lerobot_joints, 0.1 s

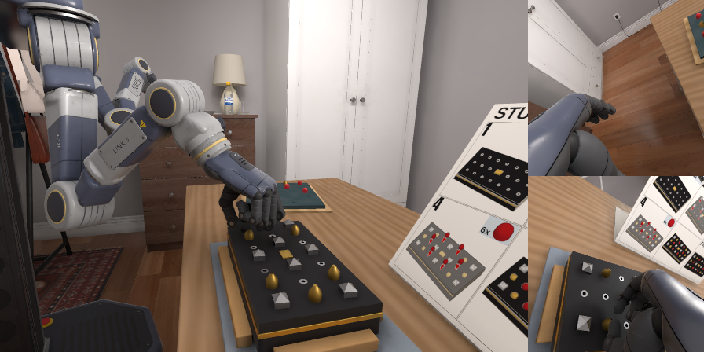R joints 85 19 -26 109 17 -88 -8, 325 -556 60, 0 0 -100, 72 -69 0, 1, tips 17 35 105, 19 59 108, 7 44 73, -10 40 65, -22 39 59. L joints -59 59 64 134 -45 -108 -47, 402 173 194, 0 -1 -100, -100 0 0, 96, tips 15 12 123, 21 -106 124, 4 -106 125, -13 -107 122, -28 -104 102. Torso joints 453. Base. Camera 108 -942 248, 51 83 -21, 85 -52 0
{"right_j1.pos": 84.6, "right_j2.pos": 19.1, "right_j3.pos": -26.3, "right_j4.pos": 108.8, "right_j5.pos": 16.6, "right_j6.pos": -88.1, "right_j7.pos": -8.0, "right_grip.pos": 1, "right_thumb_x.pos": 17.4, "right_thumb_y.pos": 35.2, "right_thumb_z.pos": 105.5, "right_index_x.pos": 18.6, "right_index_y.pos": 58.5, "right_index_z.pos": 107.6, "right_middle_x.pos": 6.5, "right_middle_y.pos": 43.6, "right_middle_z.pos": 72.8, "right_ring_x.pos": -10.1, "right_ring_y.pos": 40.1, "right_ring_z.pos": 64.9, "right_little_x.pos": -21.6, "right_little_y.pos": 39.3, "right_little_z.pos": 58.7, "left_j1.pos": -58.6, "left_j2.pos": 58.6, "left_j3.pos": 64.5, "left_j4.pos": 134.2, "left_j5.pos": -44.9, "left_j6.pos": -108.1, "left_j7.pos": -47.0, "left_grip.pos": 100, "left_thumb_x.pos": 15.1, "left_thumb_y.pos": 12.0, "left_thumb_z.pos": 123.1, "left_index_x.pos": 21.1, "left_index_y.pos": -105.7, "left_index_z.pos": 124.2, "left_middle_x.pos": 4.0, "left_middle_y.pos": -106.2, "left_middle_z.pos": 125.3, "left_ring_x.pos": -12.5, "left_ring_y.pos": -106.9, "left_ring_z.pos": 121.5, "left_little_x.pos": -28.1, "left_little_y.pos": -104.4, "left_little_z.pos": 102.2, "t1.pos": 452.6, "forward.pos": 0.0, "left.pos": 0.0, "turn_left.pos": 0.0}

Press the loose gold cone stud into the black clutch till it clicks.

{"right_j1.pos": 81.4, "right_j2.pos": 18.7, "right_j3.pos": -27.8, "right_j4.pos": 111.7, "right_j5.pos": 13.8, "right_j6.pos": -89.8, "right_j7.pos": -3.6, "right_grip.pos": 13, "right_thumb_x.pos": 17.3, "right_thumb_y.pos": 26.2, "right_thumb_z.pos": 107.5, "right_index_x.pos": 17.2, "right_index_y.pos": 65.6, "right_index_z.pos": 108.0, "right_middle_x.pos": 6.5, "right_middle_y.pos": 43.7, "right_middle_z.pos": 73.2, "right_ring_x.pos": -10.1, "right_ring_y.pos": 40.0, "right_ring_z.pos": 66.2, "right_little_x.pos": -21.4, "right_little_y.pos": 39.4, "right_little_z.pos": 59.1, "left_j1.pos": -58.4, "left_j2.pos": 58.7, "left_j3.pos": 64.7, "left_j4.pos": 134.4, "left_j5.pos": -44.6, "left_j6.pos": -108.2, "left_j7.pos": -47.2, "left_grip.pos": 100, "left_thumb_x.pos": 15.1, "left_thumb_y.pos": 12.0, "left_thumb_z.pos": 123.1, "left_index_x.pos": 21.1, "left_index_y.pos": -105.7, "left_index_z.pos": 124.2, "left_middle_x.pos": 4.0, "left_middle_y.pos": -106.2, "left_middle_z.pos": 125.3, "left_ring_x.pos": -12.5, "left_ring_y.pos": -106.9, "left_ring_z.pos": 121.5, "left_little_x.pos": -28.1, "left_little_y.pos": -104.4, "left_little_z.pos": 102.2, "t1.pos": 453.2, "forward.pos": 0.1, "left.pos": -0.1, "turn_left.pos": 0.0}
